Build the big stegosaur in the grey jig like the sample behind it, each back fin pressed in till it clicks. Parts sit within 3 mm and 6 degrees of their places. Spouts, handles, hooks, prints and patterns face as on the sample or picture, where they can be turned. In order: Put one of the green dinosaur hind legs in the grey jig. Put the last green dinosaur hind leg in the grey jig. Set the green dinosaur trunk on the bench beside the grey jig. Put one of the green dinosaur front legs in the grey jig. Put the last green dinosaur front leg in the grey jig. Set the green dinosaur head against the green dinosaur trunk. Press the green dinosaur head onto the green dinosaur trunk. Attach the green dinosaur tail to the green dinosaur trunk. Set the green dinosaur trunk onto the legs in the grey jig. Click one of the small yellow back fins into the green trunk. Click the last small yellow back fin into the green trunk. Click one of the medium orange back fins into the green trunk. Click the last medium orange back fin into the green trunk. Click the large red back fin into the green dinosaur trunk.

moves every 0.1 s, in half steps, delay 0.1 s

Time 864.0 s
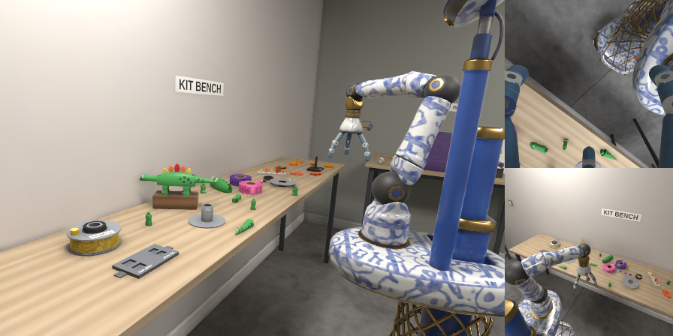C511 R600545569500600500478500402142t500418647i571541647m429541647e645482501

hold
R500496500
R500484500e500484500
R500470500e500468500
R500458500e500458500
R500448500e500458500
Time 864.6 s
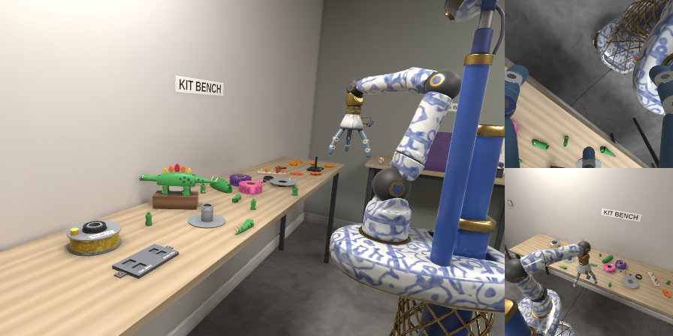C511 R600539569500600500478500402142t500418647i571541647m429541647e645477501

R500448500e500458500
R500454500e500458500
R500460500e500458500
R500460500e500458500
R500460500e500458500
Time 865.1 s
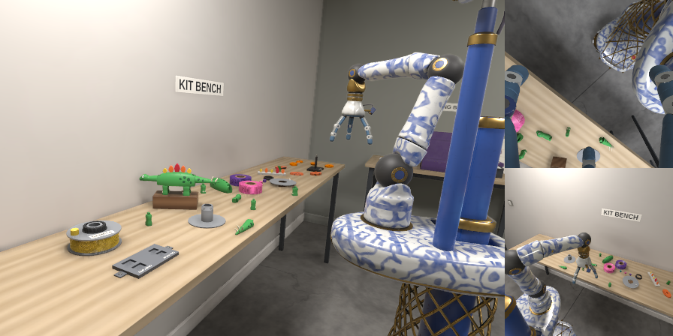C511 R600527569500600500478500402142t500418647i571541647m429541647e645466501

R500460500e500458500
R500458500e500458500
R500458500e500458500
R500466500e500458500
R500482500e500468500
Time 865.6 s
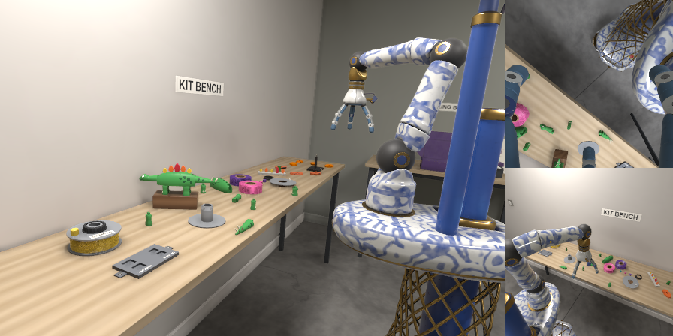C511 R600516569500600500478500402142t500418647i571541647m429541647e645454501

R500494500
hold
hold
hold
hold
R487510505500504500500t500505500i495497500m505497500
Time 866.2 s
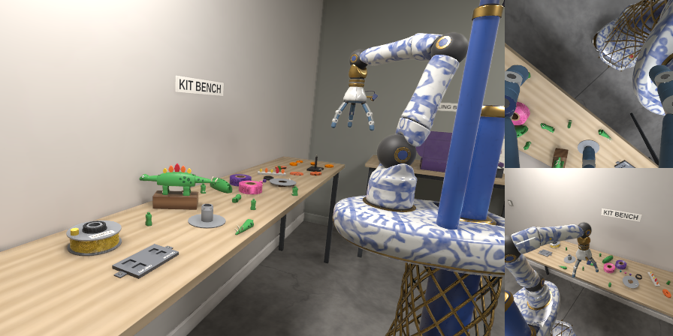C511 R600516569500600500478500402142t500418647i571541647m429541647e645453501

R471524510500508500500t500511500i491495500m509495500
R447542517500514500500t500512500i490494500m510494500
R431556524500520500500t500510500i491495500m509495500
R419568528500522500500t500507500i491495500m509495500
R411572530503524501500t500505500i491495500m509495500
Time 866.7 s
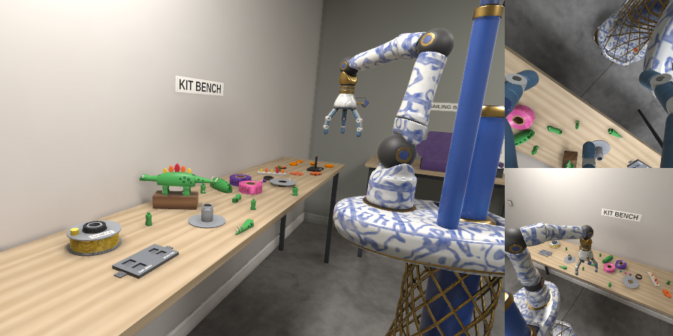C511 R590524572500600499469499405123t500431647i560535647m440535647e631449504

R410572531503526501500t500505500i491495500m509495500e293508493
R411574533503526501500t500506500i491495500m509495500e310532506
R411578538503526501500t500507500i491494500m509495500e347546523
R412578535503526501500t500508500i491494500m509494500e379552530
R410578531501526502500t500508500i490494500m510494500e397556534
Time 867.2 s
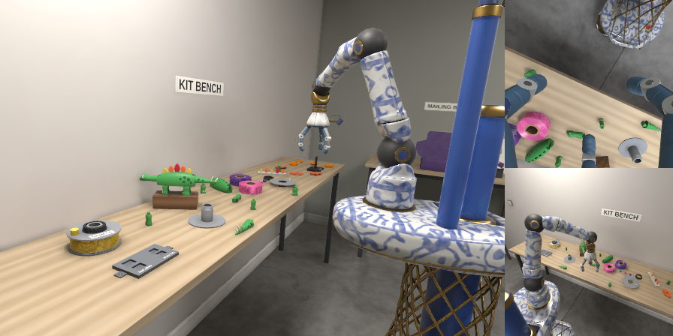C511 R564546581501600499446500416094t500441647i546526647m454527647e577456508

R410578531502526503500t500508500i490494500m510494500e409562534
R410576531502526503500t500508500i490494500m510494500
R409576530501526502500t500508500i489494500m511494500
R407576531501526502500t500510500i489494500m511494500
R408578532502524503500t500512499i489494499m511494499
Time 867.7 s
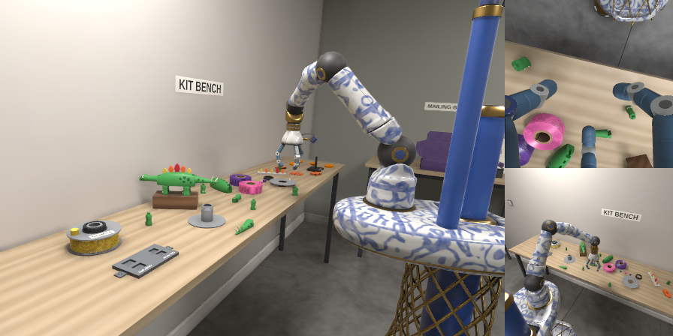C511 R542564589501600499429500429067t500452647i533519647m467519647e559471516

R415572528502524503500t500512499i494497499m505497499e446578531
R424564525502522503500t500513500i496498500m504498500e455574526
R441548518501516502500i499500500m501500500
R463530512501510502500t500507498i488493496m512493496
R482514506t500502500i499499500m501499500
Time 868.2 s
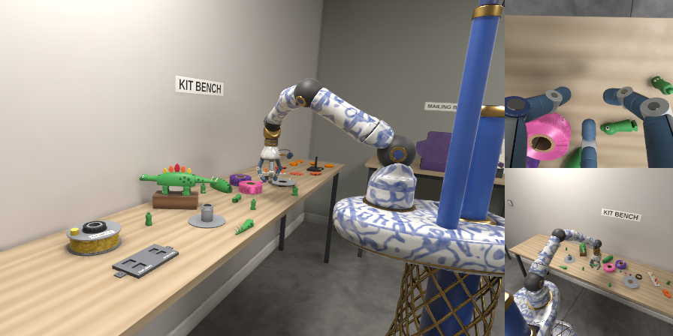C511 R522582596501600500417501445041t500470647i524514647m476514647e546490524

Rt500505499i496497499m504497499
Rt500513496i488493494m512493494
Rt500499501i502502501m498501501
Rt500497501i506503502m495503502
Ri510506504 B503500500
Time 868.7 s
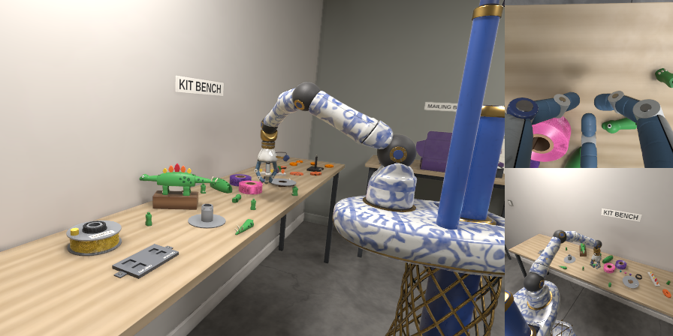C511 R519584597500600500416500446022t500478645i515509644m485508644e545492525

B508500500
B514500500
B520500500
B525499500
B529499500
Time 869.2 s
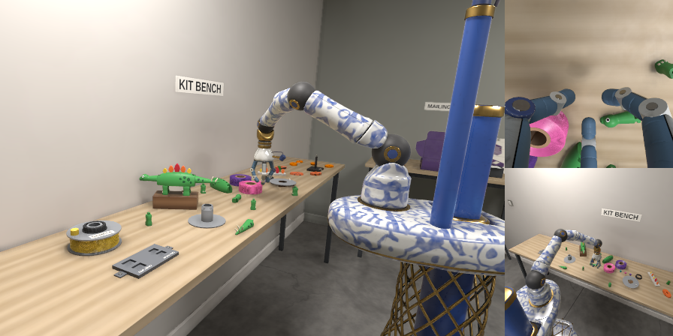C511 R513584598500600500416500446036t500473646i522513647m478513647e537492527

B533499501
B537500501
B541499500
B543499500
B543499500
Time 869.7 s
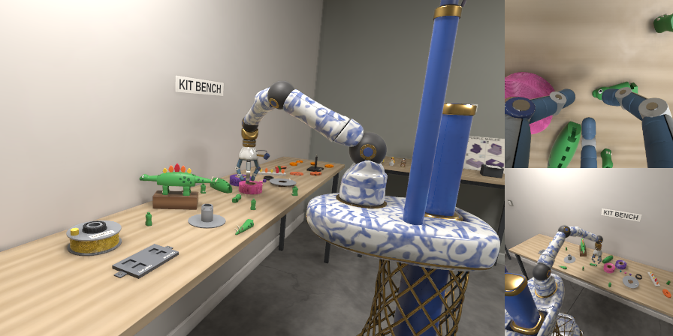C511 R494584603500600500416500446036t500473646i522513647m478513647e517492532

B543500501
B543499501
B542499500
B540499500
B538500500
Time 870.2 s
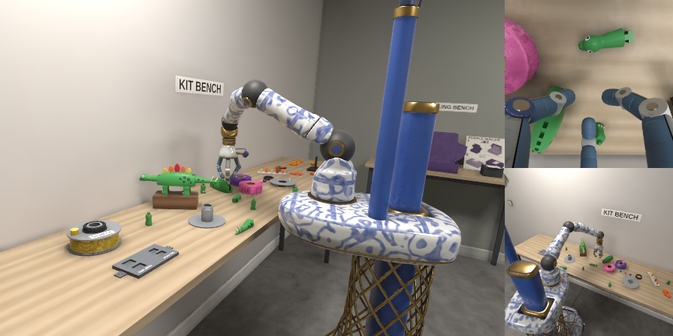C511 R471584608500600500416500446036t500473646i522513647m478513647e495492537

B534500501
B530499500
B525499500
B520500500
B514500500
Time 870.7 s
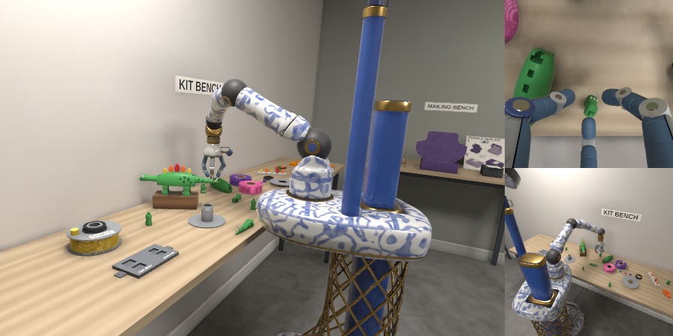C511 R456584611500600500416500446036t500473646i522513647m478513647e482492540

B508500500
hold
hold
R490510506
R477524513
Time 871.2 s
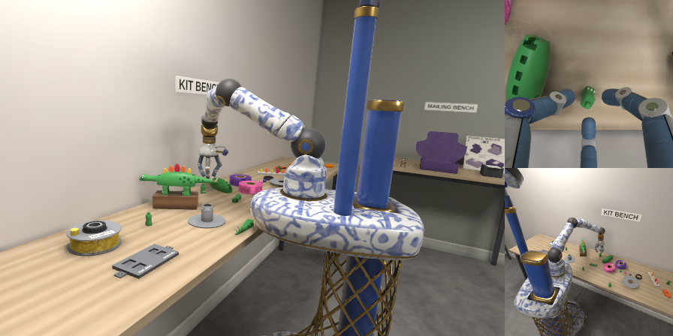C511 R452584612500600500416500446036t500473646i522513647m478513647e478493541

R470540515
R470550515
R481552511
R493548504
R500536500
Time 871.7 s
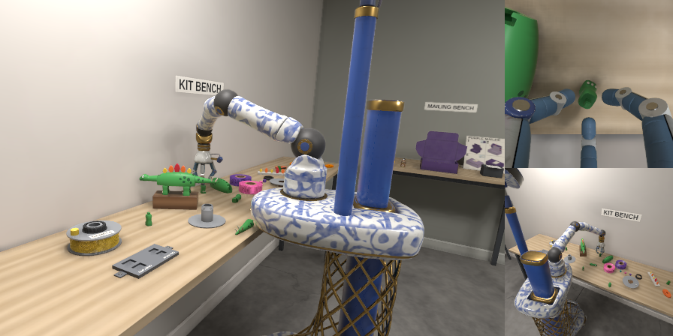C511 R446596615501600500416500446036t500473646i522513647m478513647e476503546

R500526500
R500514500
hold
hold
hold
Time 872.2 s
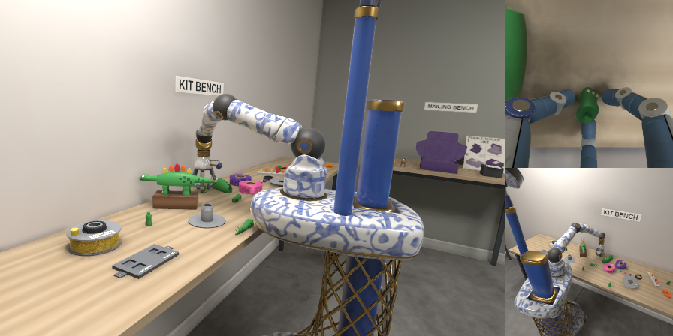C511 R446600615500600500416500446036t500473646i522513647m478513647e475505547

R500500500t500502500i498499500m503499500
Rt500504500i496498500m504498500
Rm505497500
Rt500504500i496497500m504497500
Rt500504500i496497500m505497500
Rt500504500i496497500m505497500
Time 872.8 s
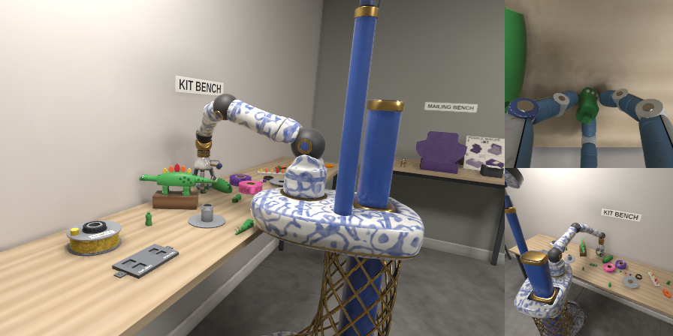C511 R446600615500600500416500446028t500477646i519511647m482510647e475505547

Rt500504500i495498500m505497500
Rt500501500i498499499m502499499
Rt500506497i491495495m509495495
Rt500512494i484491490m516491490
Rt500516492i480489488m520488487
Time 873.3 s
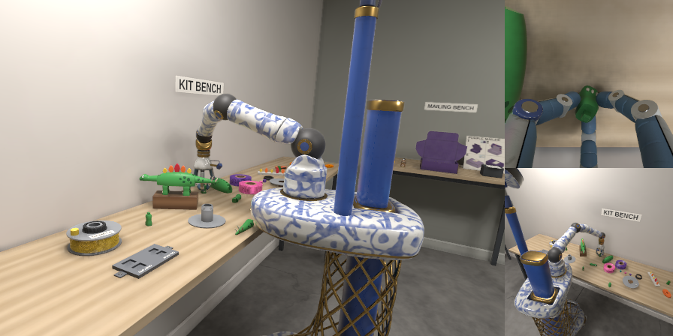C511 R446600615500600500416500446020t500481646i515509646m486508646e475505547

Rt500515493
Rm519489488
Ri482489489
hold
hold
R500478500
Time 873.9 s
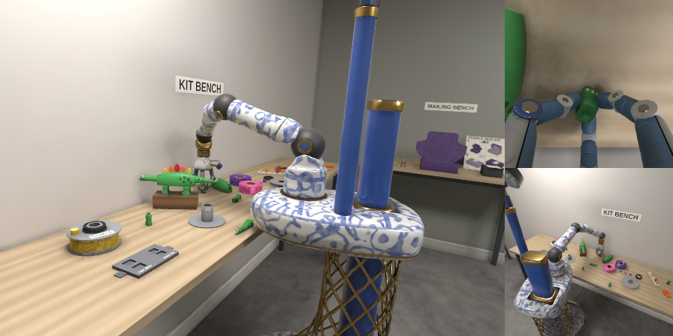C511 R446600615500600500416500446018t500481646i515508646m486508646e475505547

R501454497500498500500e502478487
R504428486500496500500e506458474
R505410472500492500500e511440463
R513404451500486500500e517422446
R521412428500480500500e525414430
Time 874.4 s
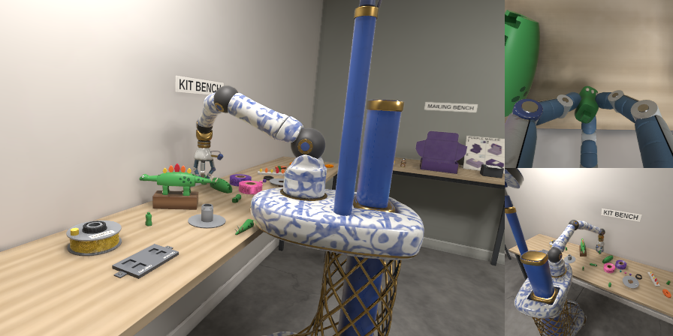C511 R447584611500600501418500442018t500481646i515508646m486508646e478492539

R524426405500474500500e534412418
R528438392499470498500e544414412
R532446383499466498500e553418412
R532448380499466498500
R531448378499466498500
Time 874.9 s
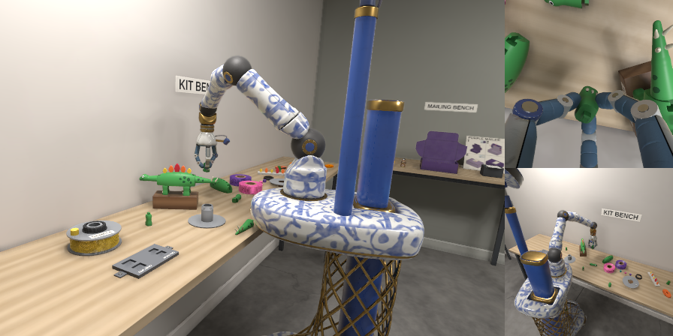C511 R454566584498600501436500423018t500481646i515508646m487508646e491468516

R530450379499466498500t500515493m518489489
R528454376499464498500e597442444
R524458373499464498500e602450457
R518464372499462498500e605456478
R515470369499460498500e601464499
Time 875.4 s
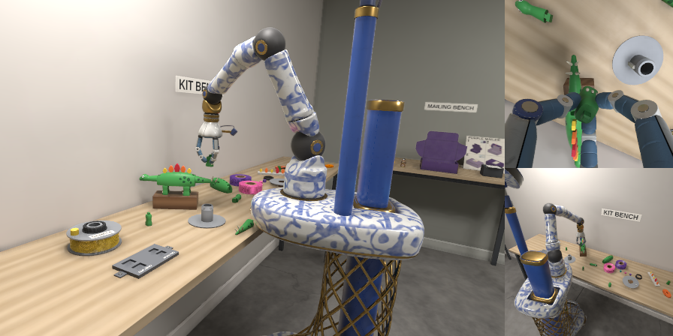C511 R461554551498600501464500407018t500481646i515508646m486508646e519452503

R509476368499458498500
R504484366499458498500
R498490365499456498500
R495496364500456500500
R489502365498456501500
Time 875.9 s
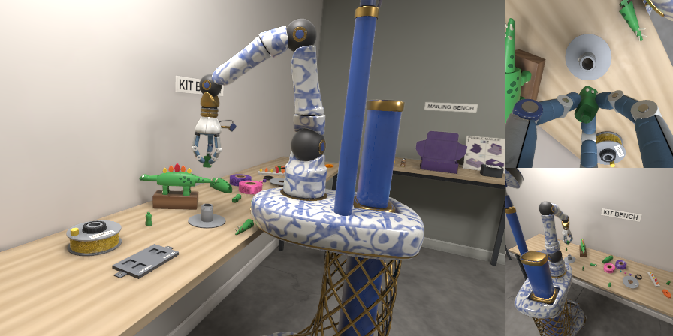C511 R462550516498600501502501400018t500481646i515508646m486508646e534448506

R485508366498454501500
R477518368500454500500e473514430
R471526369500454500500e465522416
R464536373498454501500e457530414
R458544379498454501500i483488489m517488489e452538417
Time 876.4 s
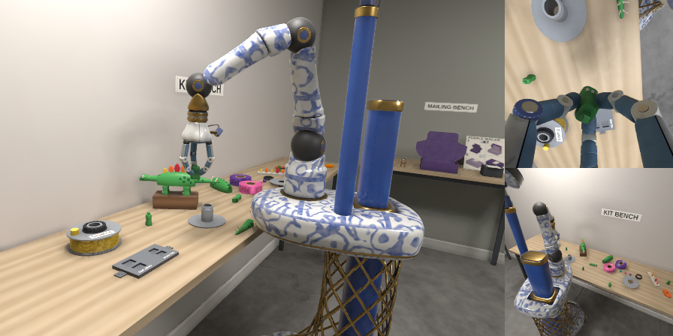C511 R457554482498600501542502409018t500481646i515508646m486508646e527453488

R453552386498456501500e447548420
R448560389498456501500
R444564391499456503500
R445566396499458503500
R449566407499462503500
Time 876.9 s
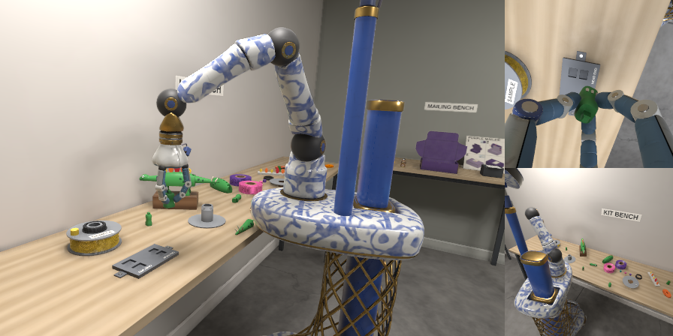C511 R445567455498600501572503431018t500481646i515508646m486508646e515464472

R455568418498466501500e450570450
R465568435498474501500
R476566454498482501500
R486556476497490502500
R492544491
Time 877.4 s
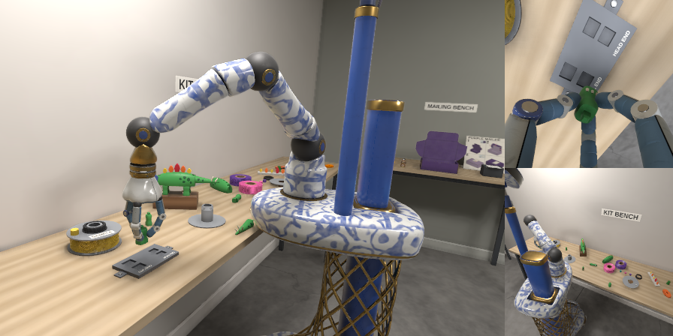C511 R435586435498600501588503453018t500481646i515508646m486507646e501483459

R499526498
hold
hold
hold
R500510504501500502500
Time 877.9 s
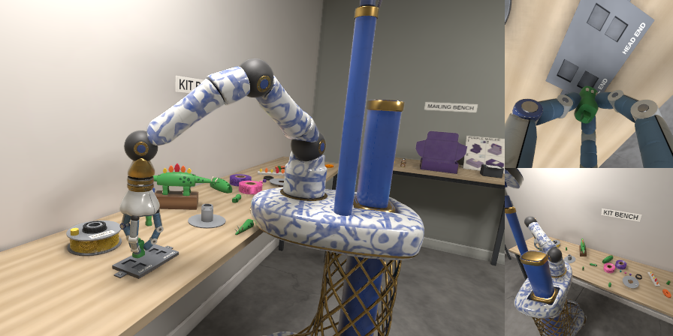C511 R434590434497600500589503454018t500481646i515508646m486507646e500484459

R502520511504502502500
R501524509
R500524504
R499516503
hold
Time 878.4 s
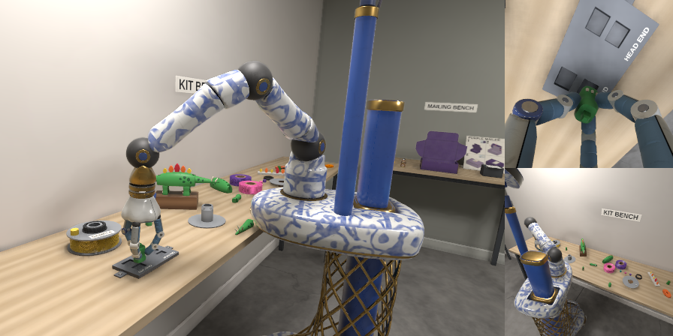C511 R434595436496600502588504453018t500481646i515508646m486507646e499486458

Rt500516492i483489490
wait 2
R500502500
R500506500499500498500
R499508498
R500510500
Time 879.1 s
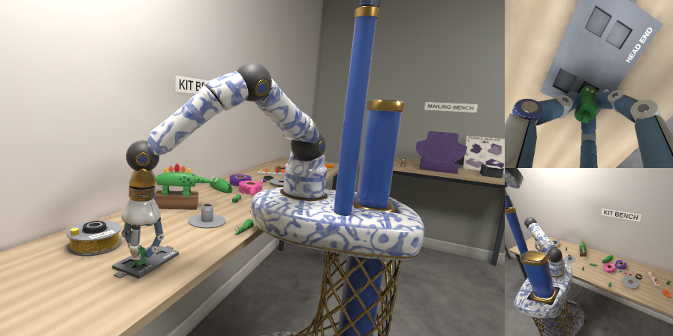C511 R434597436496600501588504453018t500481646i515508646m486508646e498488458

R500510500
R500508500
R500508500
R500508500
R500512500m516488490
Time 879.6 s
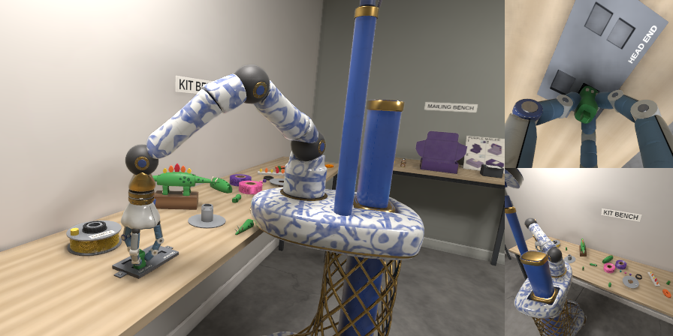C511 R434599436496600501588504453018t500481646i515508645m486507646e498489458

R500514500
R500500500
Ri484491492m515490492
hold
hold
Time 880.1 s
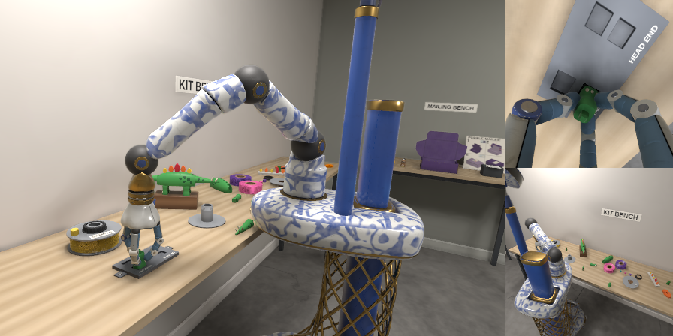C511 R434599435497600501588504453018t500480646i515507645m486507645e498489458

hold
hold
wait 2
R501504502t500518491i484489491
R501506502
hold
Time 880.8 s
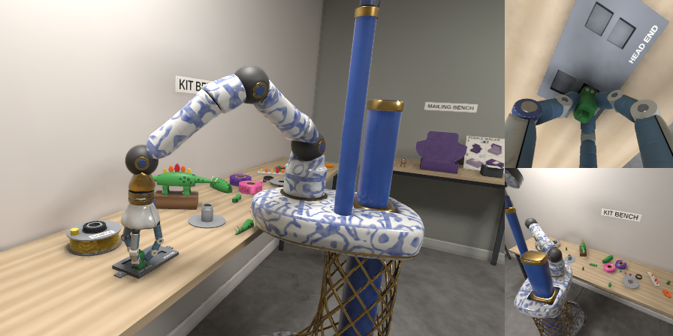C511 R434599436496600501588504453018t500480646i515507645m486507646e498489458

R500504500
R501502502
R501500502
R503502501
R502500499
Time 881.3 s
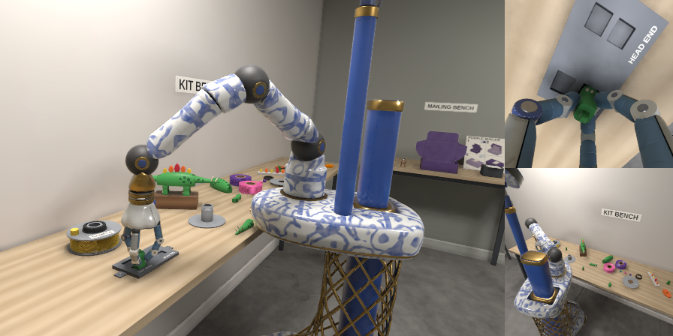C511 R434599436496600501588504453018t500481646i515507645m486507646e498488458

R499500498
hold
R497498502
R497498502
R496502500
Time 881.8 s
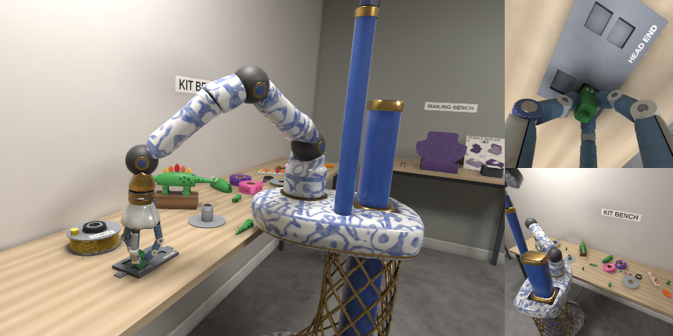C511 R434598435496600501588504453018t500481646i515507646m486507646e498488458

R500504500
R500506500
hold
R501502502
R501502502
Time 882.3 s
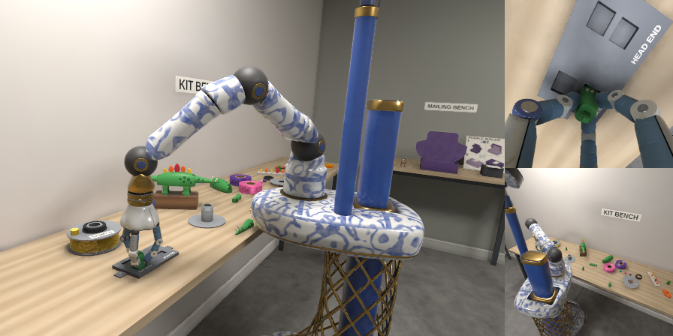C511 R433599435497600501588504453018t500481646i515508646m486507646e497489458

R501504502t500517491m515488490
R500506500
R500506500
R500508500
hold
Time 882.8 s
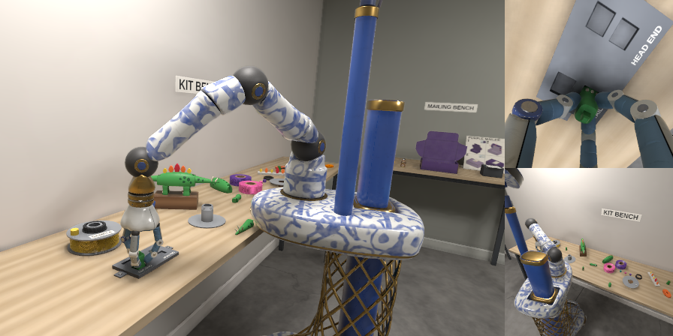C511 R433600436496600501588504453018t500481645i515508646m487507646e497489458

R500510500
R500508500
hold
hold
R501506502
R500500500
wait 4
Rt500492499i504502499m496502499
Rt500494498
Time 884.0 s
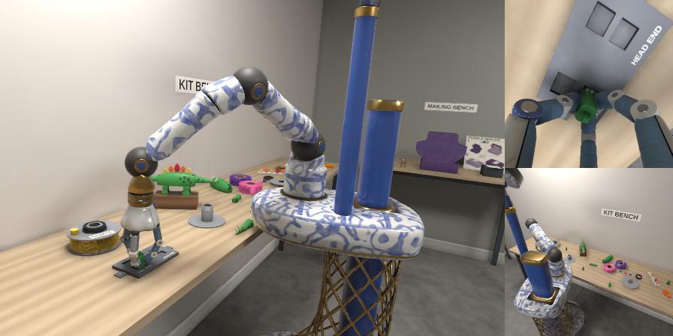C511 R434600436496600501588504453018t500481645i515508646m486507646e497489458

Rm496503499
Rt500494500i504503499m496503499
Rt500497502i506504501m494504501
Ri506504502m493504502
Rt500499502
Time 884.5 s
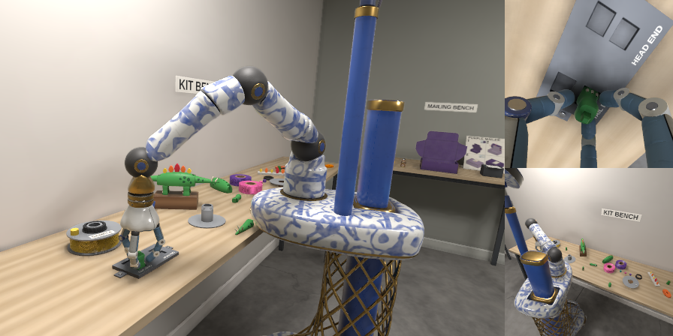C511 R433600436496600501588504453034t500473645i521512645m480511645e497489458

hold
hold
R500480500t500501500i499500500m501500500
R499458503t500503499i495498498m505498498
R502438511500502500500t500501500i499500500m501500500
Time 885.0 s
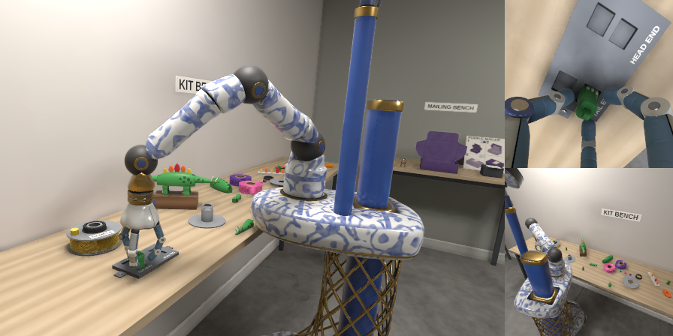C511 R433596436496600501588504453038t500473646i523513646m477513646e498487459

R507428524500506500500t500503499i495497498m504498498
R513430555500514500500t500499501i502501501m498501501
R521440585499520498500e530438540
R525456608499526498500e530440545
R529466619500528500500e527446551
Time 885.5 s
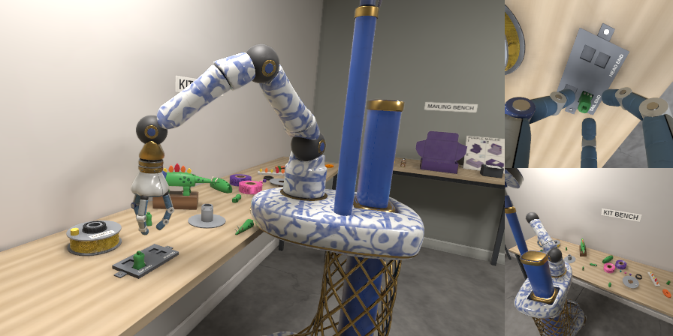C511 R438580453496600500581503441038t500473647i523513646m477513646e505472469

R531472625500530500500e525452555
R532474627501530497500e522456554
R532476627501530497500e519462554
R531476625501530497500e521466553
R535478625502530499500e521470553
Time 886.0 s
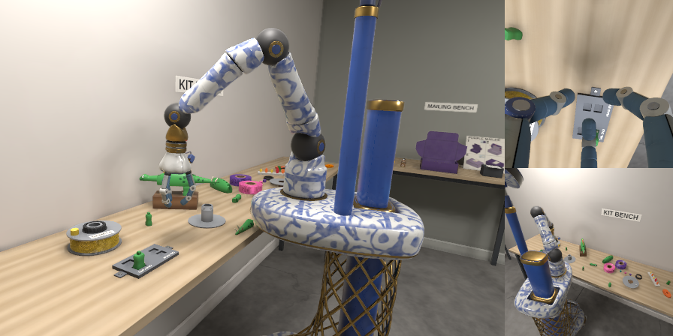C511 R446573486497600500562502421038t500473647i523514646m477513646e512460484

R540480625502530499500e523472552
R544482625499532498500e525476551
R548486623499532498500e524480549
R554488621502530499500e523480547
R559492618502530499500e522482543
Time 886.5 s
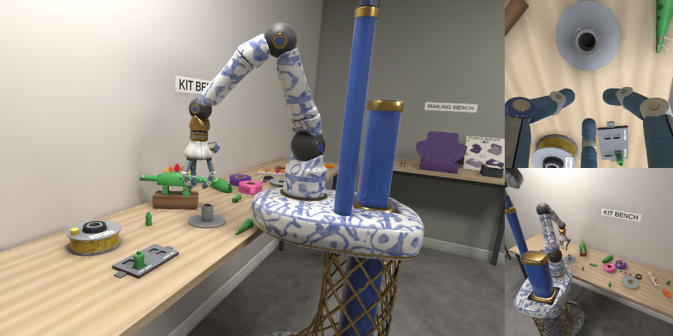C511 R459569518497600500537501407038t500473647i523514646m477513646e519453498

R565494617501532497500
R567498616501532497500
R568500613502532499500
R569500612502532499500
R574500612501532497500e494502526
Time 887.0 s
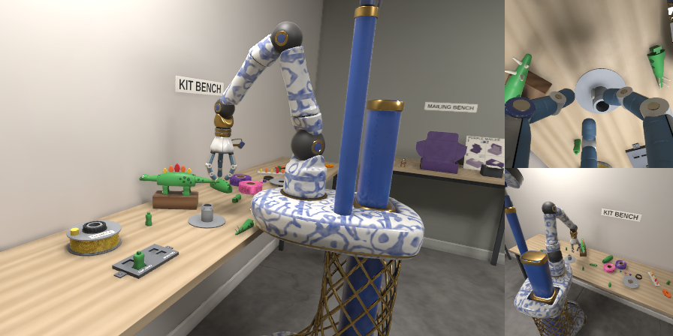C511 R477568548497600499509500400038t500473647i524514646m477513646e523450509

R576502611502530496500
R578504607502530496500
R583506607501530497500
R588510604502530499500e465514543
R590512600503530498500e466518549
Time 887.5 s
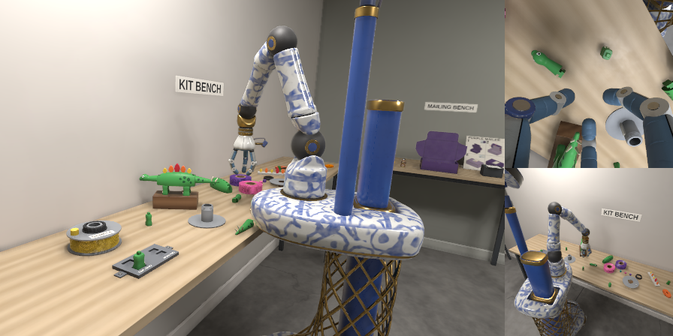C511 R498569576498600499481499402038t500473647i524514646m477513646e518452519

R593514594502530496500e485516566
R596516590501530497500e508514581
R599518588502530499500e522514586
R600520585502528499500e527518586
R599518584502528499500e533522585
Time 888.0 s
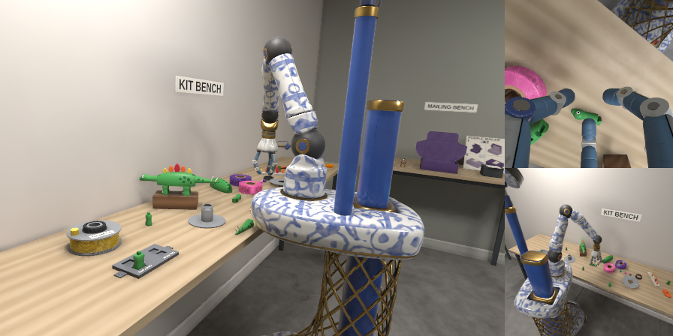C511 R521573597499600500458499409038t500473647i523514646m477513646e518455535

R599518584501528497500e539526584
R600520581502528499500e540530581
R596520579502528499500e542534577
R588524572502526499500e538538570
R578528563502522499500
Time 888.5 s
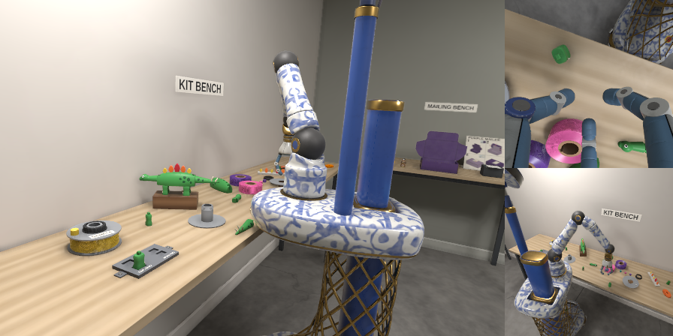C511 R549579621500600499434499425038t500473647i524514646m477513646e530465561

R555534544502516499500
R534540527502510499500e526528538
R514540513e522520526
R505536504e515514519
R500522500e508508509
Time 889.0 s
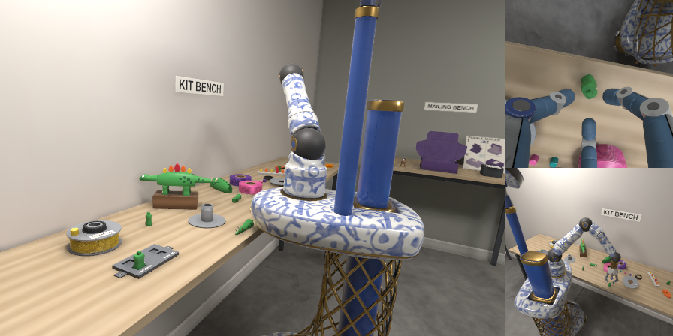C511 R558589628500600500428500430038t500473647i524514646m477513646e536473571

hold
hold
hold
R500514500t500501500i499500500
R500528500500502500500
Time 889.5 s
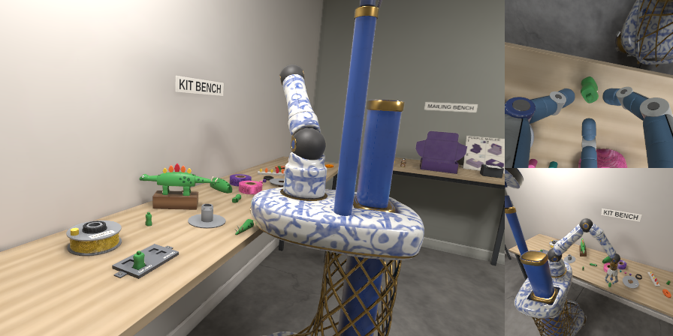C511 R558591628500600500428500430038t500473647i523514646m477513646e537474572

R500536500e510516517
R500538500500502500500e517516518
R501532497e515514514
R499524498
hold
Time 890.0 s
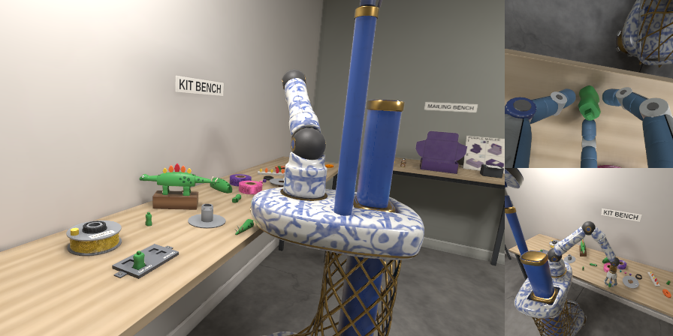C511 R558599628500600500427500431037t500474647i523514646m477513646e539477576

hold
R500500500
R500500500
Rt500503500i498498500m502499500
Rt500505500i496497500m504498500
Rt500505500
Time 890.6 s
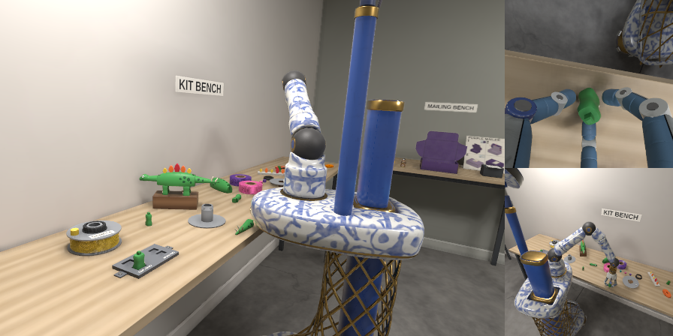C511 R558601628500600500428500431033t500476647i521512646m478513646e540478577

Rt500505500i496498500m504498500
Rt500505500i496498500m504498500
Rt500505500i496498500m504498500
Rt500505500i496498500m504497500
Rt500500499i496498500m499500500
